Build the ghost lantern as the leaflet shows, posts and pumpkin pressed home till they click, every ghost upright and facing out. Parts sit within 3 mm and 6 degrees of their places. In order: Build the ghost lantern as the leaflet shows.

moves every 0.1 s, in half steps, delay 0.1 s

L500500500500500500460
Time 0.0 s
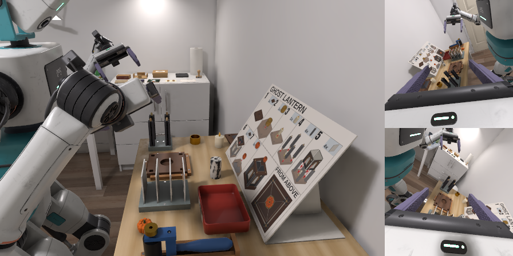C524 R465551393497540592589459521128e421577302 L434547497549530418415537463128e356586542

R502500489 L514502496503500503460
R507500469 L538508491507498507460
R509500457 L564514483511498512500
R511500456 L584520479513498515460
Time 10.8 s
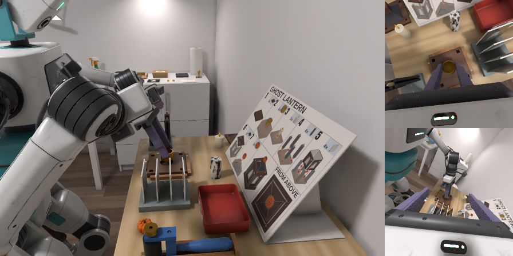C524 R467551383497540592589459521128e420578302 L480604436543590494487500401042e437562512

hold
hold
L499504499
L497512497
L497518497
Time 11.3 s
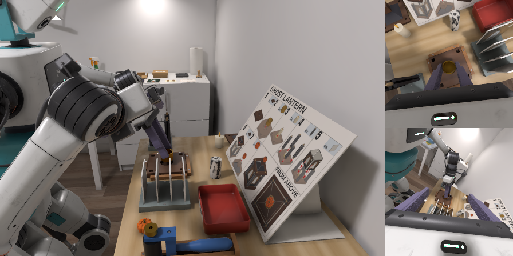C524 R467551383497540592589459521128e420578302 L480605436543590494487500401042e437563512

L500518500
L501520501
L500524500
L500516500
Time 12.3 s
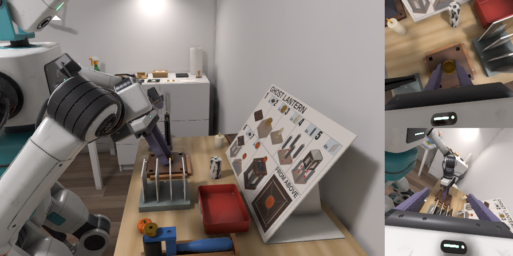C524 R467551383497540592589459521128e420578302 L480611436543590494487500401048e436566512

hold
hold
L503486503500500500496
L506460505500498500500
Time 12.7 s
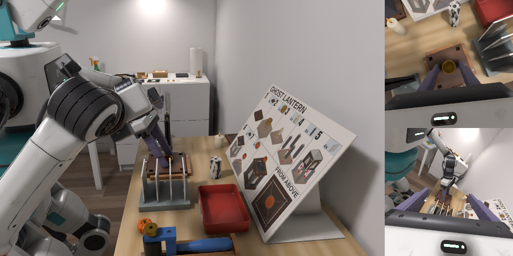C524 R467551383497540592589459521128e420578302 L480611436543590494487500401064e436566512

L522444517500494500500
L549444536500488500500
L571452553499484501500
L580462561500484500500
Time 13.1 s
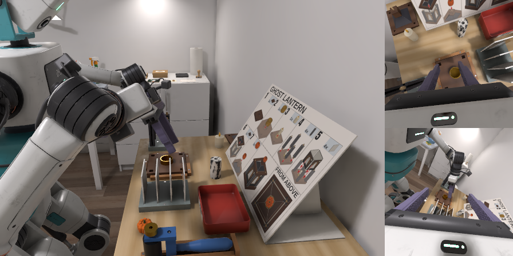C524 R467551383497540592589459521128e420578302 L488599442543590497493500400060e437560513

L582470564501486499500
L584478565500484500500
L585484567499484499500
L587490565500484497500
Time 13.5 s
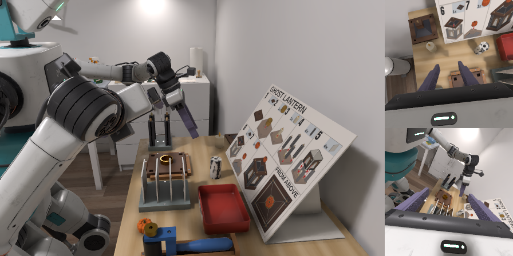C524 R467551383497540592589459521128e420578302 L506593456542591502505500400060e438554515

L585496564500484497500
L582504561501486499500
L568514553503488497500
L544522535501490496500
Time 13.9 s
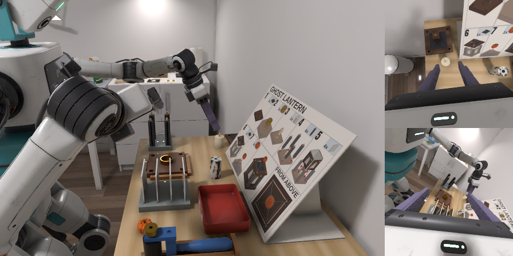C524 R467551383497540592589459521128e420578302 L524593470542591507516500401060e440550513

L525522517500494497500
hold
L501504501
hold
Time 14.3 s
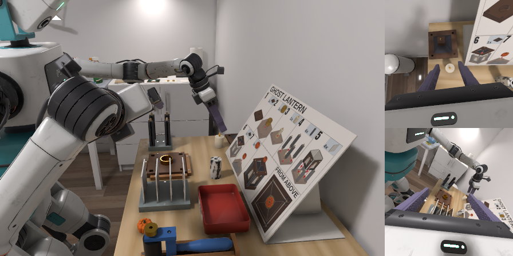C524 R467551383497540592589459521128e420578302 L529596473543590508520500402060e441551511

L500500500
hold
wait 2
L500518497
L498536496
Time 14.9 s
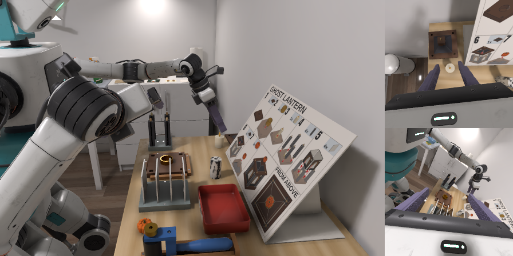C524 R467551383497540592589459521128e420578302 L529597473543590508520500402060e440551511

L498546496
L499546499
L500538500
L501526501
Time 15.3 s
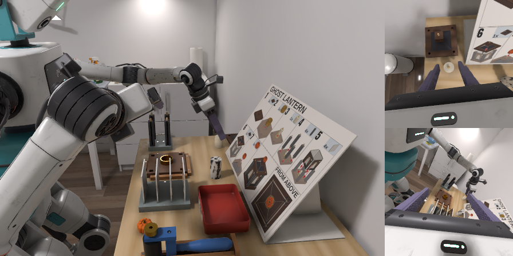C524 R467551383497540592589459521128e420578302 L529606473543590508520500402060e440555511

L500512500
hold
hold
hold
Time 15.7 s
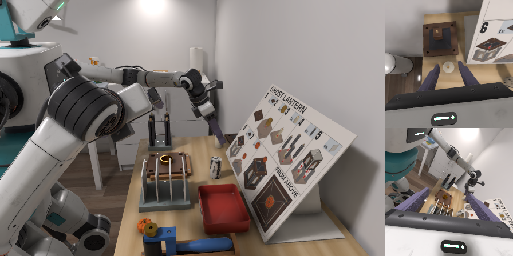C524 R467551383497540592589459521128e420578302 L529609473543590508520500402060e439557511

L500500500500500500460
L500500500500500500460
L500500500500500500460
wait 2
L500500500500500500460
L500500500500500500490
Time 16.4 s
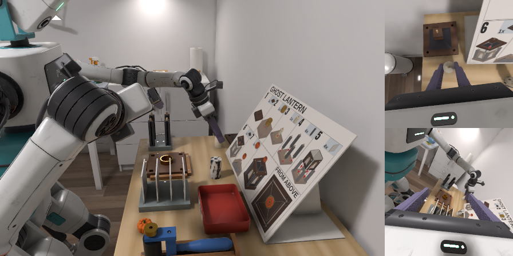C524 R467551383497540592589459521128e420578302 L529609473543590508520500402034e439557511

L500500500500500500490
L500500500500500500490
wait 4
L493478493500502500500
L481456485500506500500
L459446468500510500500
L438452452501514501500
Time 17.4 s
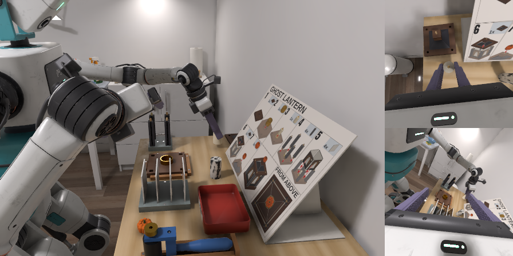C524 R467551383497540592589459521128e420578302 L526603470544590507517499401034e439555512

L426462444501516501500
L419472440500514503500
L418480439500514503500
L418484436500516500500
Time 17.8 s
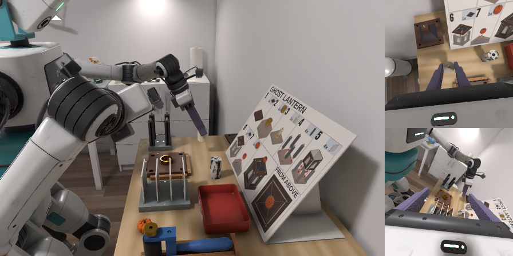C524 R467551383497540592589459521128e420578302 L511595459544590503507500400034e438554516

L416490435499516501500
L415496436500516503500
L418506439500514503500
L425512443501514501500
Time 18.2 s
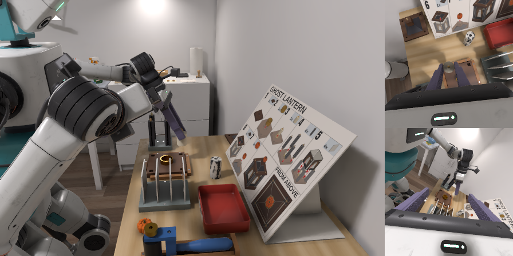C524 R467551383497540592589459521128e420578302 L491593444545590497494500400034e438555515

L445520456501512501500e507496490
L466524475499508501500e503492497
L484516488
hold
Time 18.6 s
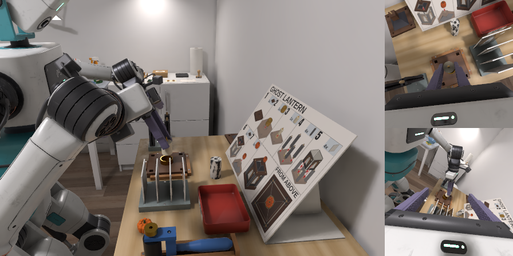C524 R467551383497540592589459521128e420578302 L480597436544590494487500401034e439555512

L500502500
hold
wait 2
L500506500
L500512500
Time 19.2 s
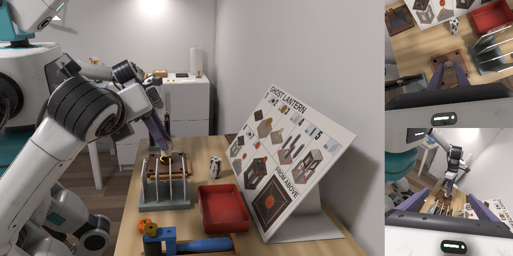C524 R467551383497540592589459521128e420578302 L480597436544590494487500401034e439555512

L500516500
L501518501
L501522501
L500526500
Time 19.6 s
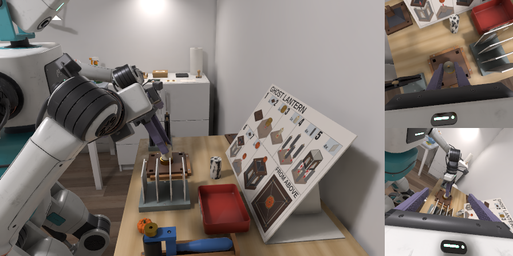C524 R467551383497540592589459521128e420578302 L480601436544590494487500401034e439557513

L500528500
L500526500
L500516500
hold
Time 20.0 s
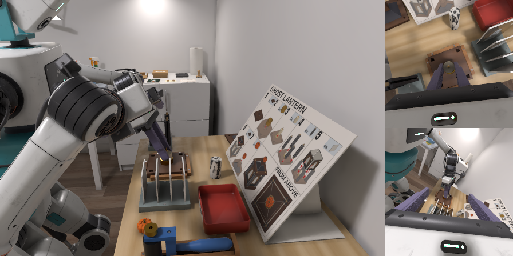C524 R467551383497540592589459521128e420578302 L480607436544590494487500401034e437560513

hold
L500502500501500501522
hold
hold
hold
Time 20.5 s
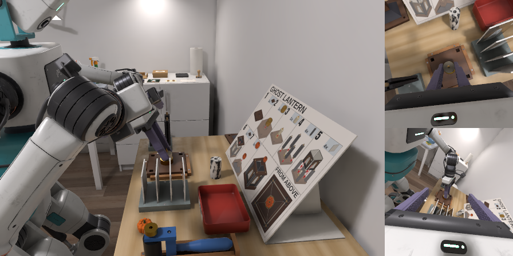C524 R467551383497540592589459521128e420578302 L480607436543590494487500401034e438560513

hold
hold
L500496500
L500476500
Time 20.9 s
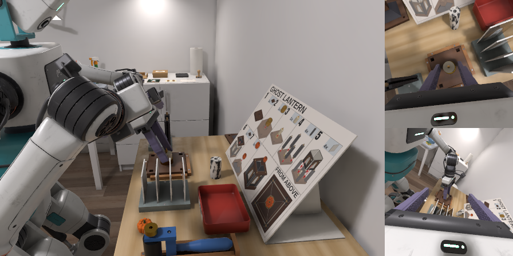C524 R467551383497540592589459521128e420578302 L480607436543590494487500401056e437560513

L500452500500500500484
L499434504500498500500
L499424513500494500500e511444502
L500422535500490503500e504426522
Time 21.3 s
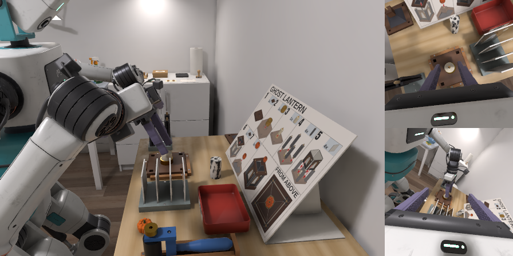C524 R467551383497540592589459521128e420578302 L480598437543590495487500401056e439556512

L500426559500486503500e489416544
L501438576500484503500e477440555
Re500498500 L500452589500484503500e466452561
L499470594500484503500e457460566
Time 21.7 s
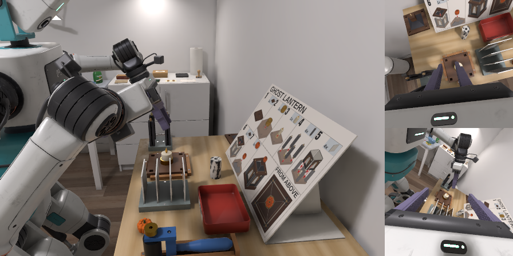C524 R467551383497540592589459521128e420578302 L480582448543590499497500400040e437540521

L500486589500486503500e454476563
L499506567500490503500e467500540
L499516540500492503500
L501514517
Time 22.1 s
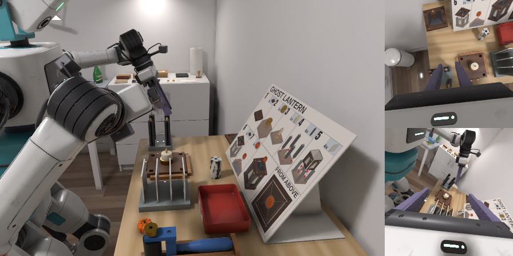C524 R467551383497540592589459521128e420578302 L480578467541591503507500400040e428535534

hold
hold
L500500500
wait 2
L500520500
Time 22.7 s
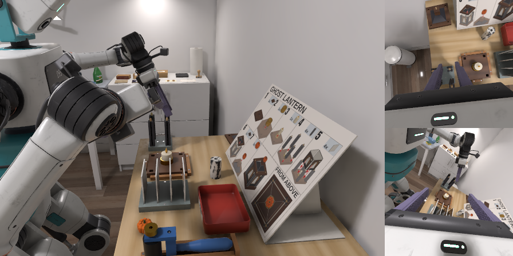C524 R467551383497540592589459521128e420578302 L480580469540592504509500400040e427537535

L497542500
L497554500
L499554501
L500544500
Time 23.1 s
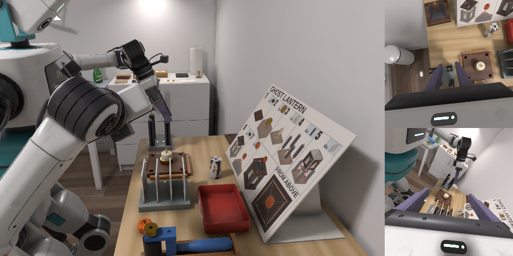C524 R467551383497540592589459521128e420578302 L480588469540592504509500400040e426541535

L500532500
L500518500
hold
hold
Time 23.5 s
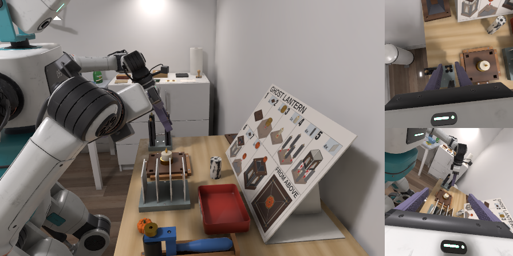C524 R467551383497540592589459521128e420578302 L480595469540592504509500400040e425545536

L500498500500500500460
hold
hold
hold
hold
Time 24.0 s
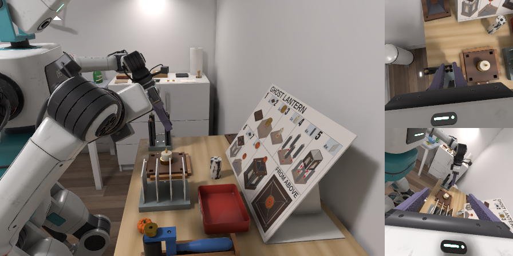C524 R467551383497540592589459521128e420578302 L479595469540592504509500400020e425545536

hold
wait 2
L500476500
L501450493
L504436469
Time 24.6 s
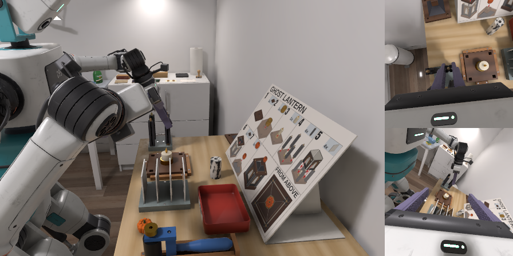C524 R467551383497540592589459521128e420578302 L480591469540591504509500400019e426544536

L508434443
L513442423
L515454411e550458421
L516466404e541444419
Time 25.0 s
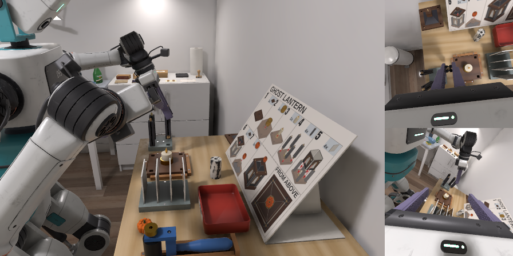C524 R467551383497540592589459521128e420578302 L482578455540592504509500400019e434536526

L516478401499502499500e535454413
L516492399e531476412
L516508404499502499500
L513538426
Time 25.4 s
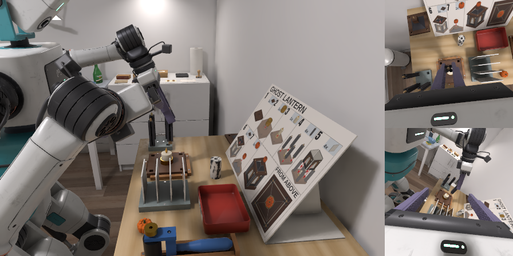C524 R467551383497540592589459521128e420578302 L485575433539592504509501400019e443527506

L507564450
L505564477
L501548493
L500526500
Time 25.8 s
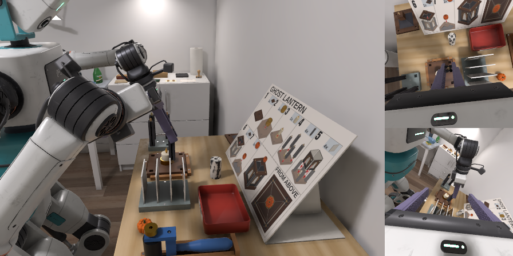C524 R467551383497540592589459521128e420578302 L487587424540592504508500400019e446531496

hold
hold
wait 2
L520500502
L540502504
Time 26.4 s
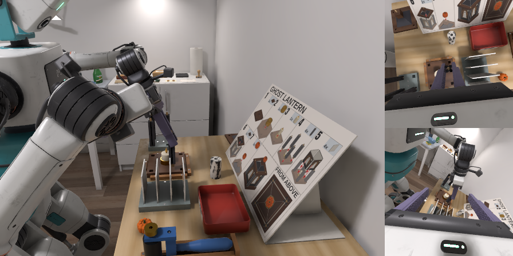C524 R467551383497540592589459521128e420578302 L487589424540592503508500400019e446533496

L537508504
L526514502
L513516501
L503516500
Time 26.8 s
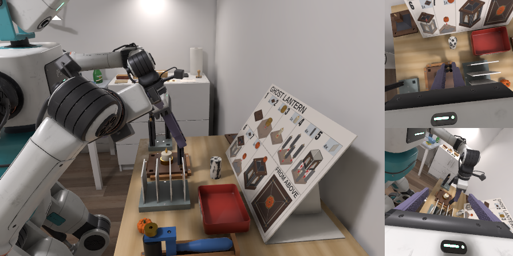C524 R467551383497540592589459521128e420578302 L494590425540592503508500400019e446534495

L500518500
L500520500
L500514500
hold
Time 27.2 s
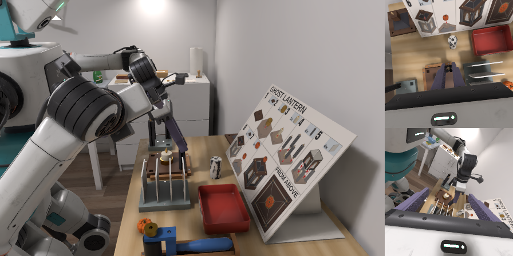C524 R467551383497540592589459521128e420578302 L494594425540592503508500400019e446536495

hold
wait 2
L500514500
L500526500
L500528500
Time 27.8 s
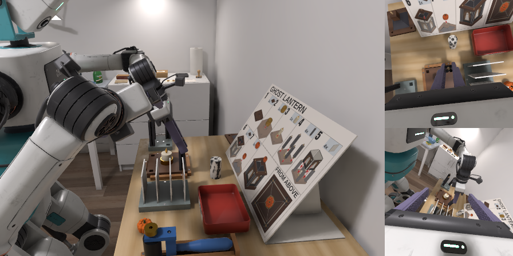C524 R467551383497540592589459521128e420578302 L494595425541591503508500400020e446537495

L499524501
L499506501
L499492501
L499488501
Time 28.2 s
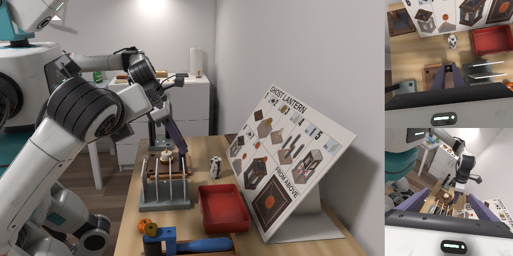C524 R467552383497540592589459521128e420578302 L495595425541591503508500400020e446537495

L500488500
hold
hold
hold
L500504500
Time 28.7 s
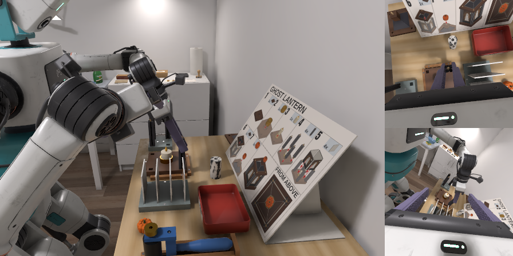C524 R467551383497540592589459521128e420578302 L494594425540591503508500400019e446536495

L500510500501500501517
L499510499
hold
hold
